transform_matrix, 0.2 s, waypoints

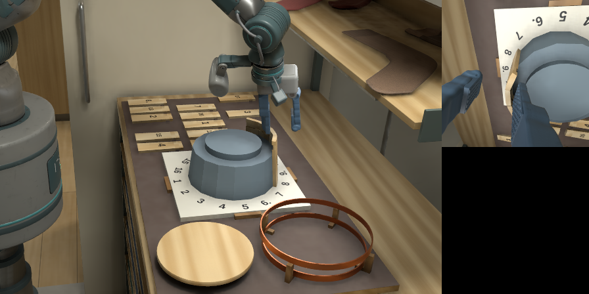R 651 -146 176, 17 25 -95, -97 23 -11, 46. Base. Camera 347 -1234 701, 16 87 -46, 99 -15 5
matrix: -0.194 -0.966 0.170 0.651 -0.941 0.232 0.246 -0.146 -0.277 -0.112 -0.954 0.176; gripper: 0.046
base: 0.000 0.000 0.000

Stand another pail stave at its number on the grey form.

matrix: -0.035 -0.991 0.130 0.647 -0.968 0.066 0.241 -0.112 -0.247 -0.117 -0.962 0.186; gripper: 0.047
base: 0.001 0.000 0.000
